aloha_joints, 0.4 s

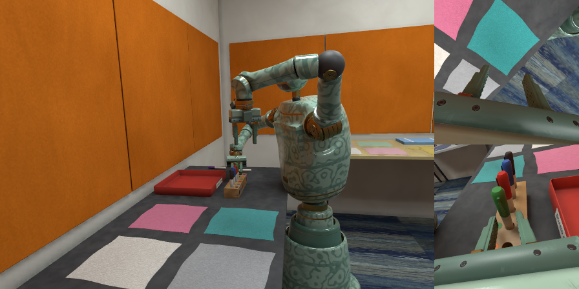R joints 53 77 -79 128 145 -23 -84, 369 -148 85, 21 90 -39, 97 -22 0, 32. L joints -9 138 32 112 161 -92 -23, 431 274 320, -1 -2 -100, -100 0 1, 60. Torso joints 255. Base. Camera 707 1296 493, -16 -97 -17, -98 17 -5
[-0.155, 2.401, 0.562, 1.950, 2.809, -1.611, -0.410, 0.54, 0.924, 1.349, -1.382, 2.239, 2.530, -0.393, -1.458, 0.29, 0.255, 0.000, 0.000, 0.000]

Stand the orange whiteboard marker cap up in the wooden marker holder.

[-0.156, 2.401, 0.562, 1.950, 2.808, -1.611, -0.410, 0.54, 0.977, 1.519, -1.363, 2.298, 2.469, -0.480, -1.273, 0.32, 0.255, 0.000, 0.000, 0.000]
